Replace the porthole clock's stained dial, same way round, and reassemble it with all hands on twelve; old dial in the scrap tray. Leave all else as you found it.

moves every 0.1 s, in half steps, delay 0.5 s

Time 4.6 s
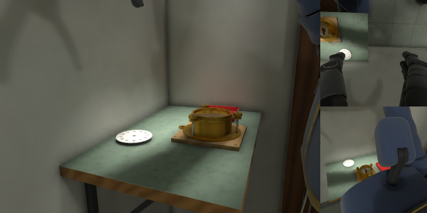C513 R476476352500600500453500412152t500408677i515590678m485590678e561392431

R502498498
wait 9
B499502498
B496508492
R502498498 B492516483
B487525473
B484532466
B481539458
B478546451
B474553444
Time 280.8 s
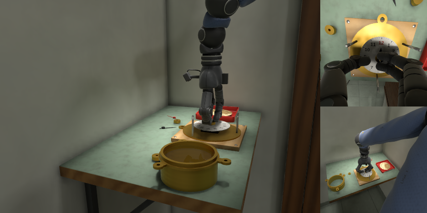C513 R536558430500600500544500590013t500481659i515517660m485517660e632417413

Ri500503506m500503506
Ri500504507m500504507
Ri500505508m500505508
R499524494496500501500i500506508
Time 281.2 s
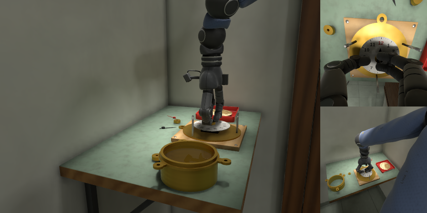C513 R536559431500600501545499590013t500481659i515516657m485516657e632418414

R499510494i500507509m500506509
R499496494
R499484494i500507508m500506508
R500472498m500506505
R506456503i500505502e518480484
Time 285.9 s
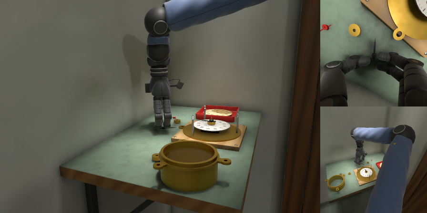C513 R497569455500600500512500401016t500480659i515518660m485518660e600451428

hold
Rt500505500i500495500m500495500
Rt500504500i500495500m500495500
Rt500503500i500495500m500495500
Rt500498500i500500499m500495500
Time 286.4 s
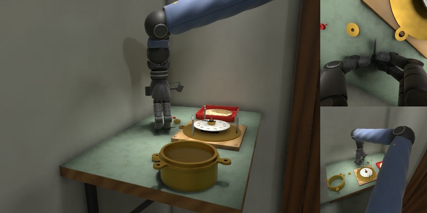C513 R497570455500600500512500401015t500480659i515518660m485518660e600452429

Rt500500499i500498499m500500499
Rt500502498i500498498m500500499
R500496498t500504499i500497499m500500499
R500492498t500503499
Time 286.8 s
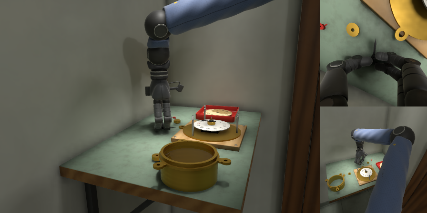C513 R497570455500600500512500401004t500486659i515513661m485511660e600452429

R498484498
R498478498i500496498
R499478496
R500484498
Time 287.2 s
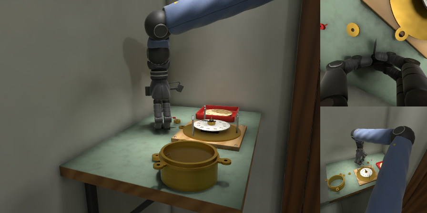C513 R497570455500600500512500401003t500485658i515513660m485509659e600452429

R500490498
hold
hold
hold
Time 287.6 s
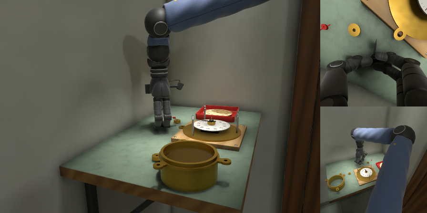C513 R497567455500600500512500401003t500486659i515513661m485509659e600450428

R518482488500478500500
R537468478502454500500
R550456472502430502500e548442484
R552458470500412500500
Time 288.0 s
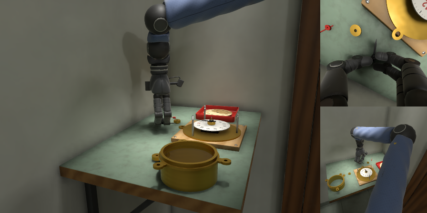C513 R497566455500600500512500401003t500486659i515513661m485509659e600449428

R550460472498404498500
R548464472498400498500
R543468475498402500500e536446472
R543466475500400500500e534442468
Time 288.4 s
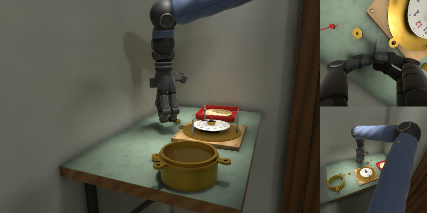C513 R504561452500600501541501409003t500486659i515513661m485509659e608442426

R543466475500402498500e531444466
R544468473500402498500e531448466
R546472474500400500500e533452466
R550478472498400500500e537454466
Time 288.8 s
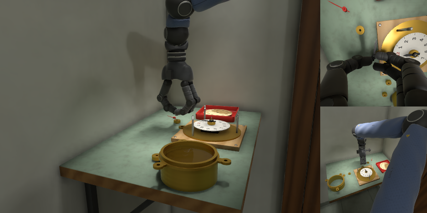C513 R514554447500600500590500457003t500486659i515513661m485509659e616429420

R556488471498400498500e536460468
R556502469500402498500e537472476
R554516471500412500500e546500504
R548526474498426500500e549526526
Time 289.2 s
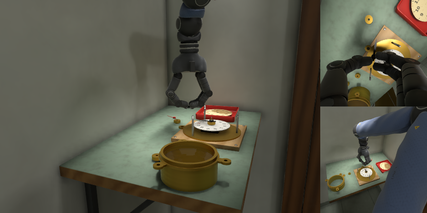C513 R523548442500600501596500527003t500486659i515513661m485509659e624417412

R533528482498452500500e538538535
R513522490500478500500e518534531
R501510494e504520519
R499502496500498498500e497510508
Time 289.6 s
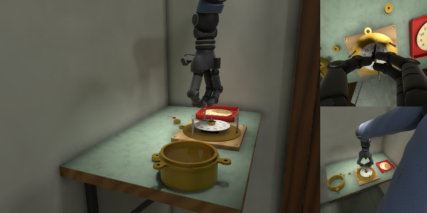C513 R535548436500600501557499582003t500486659i515513661m485509659e633410407

hold
hold
hold
hold
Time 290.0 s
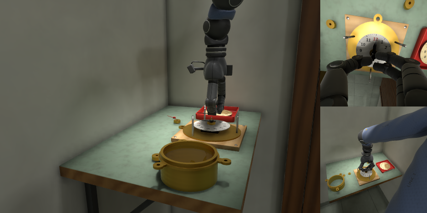C513 R539553433499600500537500593003t500486659i515513661m485509659e638416412

hold
R498500498
R498502500
R500504500
R500506498
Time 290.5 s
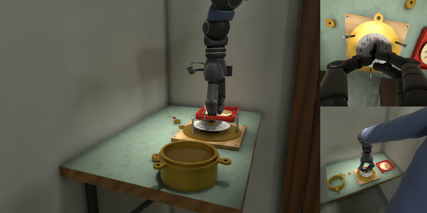C513 R539553433500600500536500593003t500486659i515513661m485509659e638416412

R498506498
R498504498
hold
hold
hold
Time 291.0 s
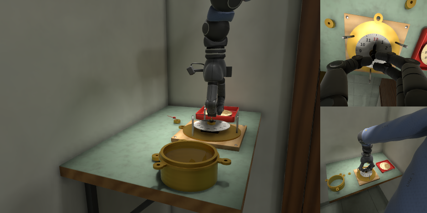C513 R539554434500600500536500593003t500486659i515513661m485509659e638417413

hold
hold
hold
hold
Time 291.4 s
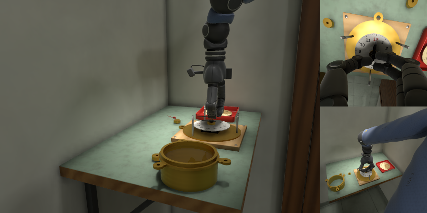C513 R539555434500600500536500593003t500486659i515513661m485509659e637417413

R499498496
R499500496
R499504496
R498504498
R500504498
R500502498
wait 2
R498498498
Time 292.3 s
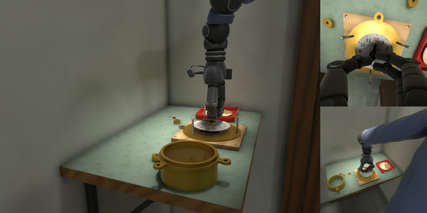C513 R539556433500600500536500593003t500486659i515513661m485509659e637418414

hold
Rt500501499
Rt500501500i500499499
Rt500499500i500501500m500501500
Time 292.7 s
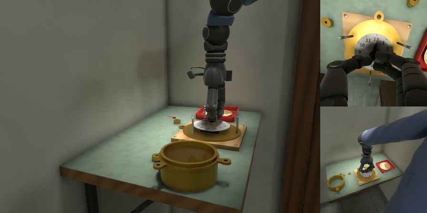C513 R539556433500600500536500593003t500486659i515513660m485509659e637418414

Rt500498500i500503500m500503500
Rt500496500i500504500m500504500
Ri500504500m500506501
Ri500502500m500505501
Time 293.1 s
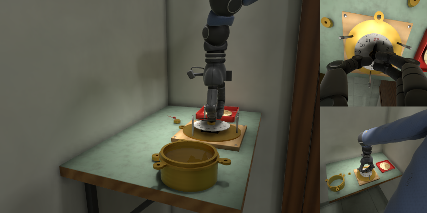C513 R539557433500600500536500593003t500486659i515513660m485509659e637418414

Rm500504501
hold
hold
hold
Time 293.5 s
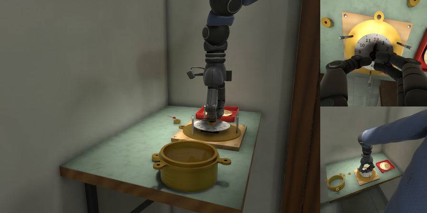C513 R539557433500600500536500593008t500483659i515516660m485512659e637418414

R500492498
R500484498
R498480498
R497482496500502500500
R491488491500506500500
